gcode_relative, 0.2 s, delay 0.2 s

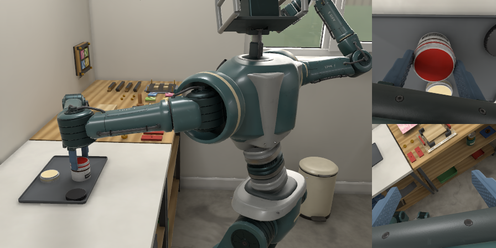R 180 -443 470, 72 19 -66, 20 -98 -6, 110. L 526 256 64, 1 0 -100, -37 93 0, 62. Base. Camera -408 942 633, 54 -76 -36, -81 -59 1

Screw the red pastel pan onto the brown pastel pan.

T2 G91 G1 X0.4 Y-0.4 Z2.7 A-0.1 B0.1 C-15.3 S53.6
